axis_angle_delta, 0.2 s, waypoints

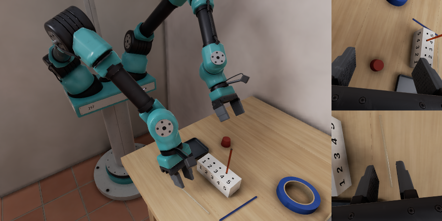R 810 -66 60, 46 6 -89, 13 -99 0, 32. L 735 218 137, 75 -8 -66, 12 -96 25, 94. Camera 1126 -316 612, -69 43 -58, 56 83 -4

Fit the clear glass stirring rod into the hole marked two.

right position: -0.1 0.1 -2.5; rotation: 0.86 -0.45 0.23 0.1
left position: 0.0 0.0 0.0
